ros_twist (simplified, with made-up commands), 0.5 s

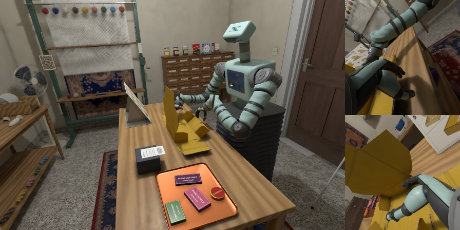R 487 -109 111, 0 100 0, 90 0 -44, 75, tips 13 -4 104, 17 82 105, 3 85 105. L 315 -79 45, 5 -11 -99, -42 90 -12, 44, tips 13 -11 105, 17 -68 105, 4 -68 105. Base. Camera 788 1000 576, -22 -90 -39, -96 26 -6

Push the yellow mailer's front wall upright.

right_twist: {linear: {x: -0.001, y: 0.000, z: 0.001}, angular: {x: 0.00, y: 0.00, z: 0.00}}
right_gripper: {position: 0.080}
right_thumb: {thumb_x: 0.000, thumb_y: 0.000, thumb_z: 0.000}
right_index: {index_x: 0.000, index_y: 0.000, index_z: 0.000}
right_middle: {middle_x: 0.002, middle_y: -0.006, middle_z: 0.003}
left_twist: {linear: {x: 0.085, y: 0.001, z: 0.036}, angular: {x: 0.00, y: 0.00, z: 0.00}}
left_gripper: {position: 0.048}
left_thumb: {thumb_x: 0.000, thumb_y: 0.000, thumb_z: 0.000}
left_index: {index_x: 0.000, index_y: 0.000, index_z: 0.000}
left_middle: {middle_x: 0.000, middle_y: 0.000, middle_z: 0.000}
cmd_vel: {linear: {x: 0.000, y: 0.000}, angular: {z: 0.000}}
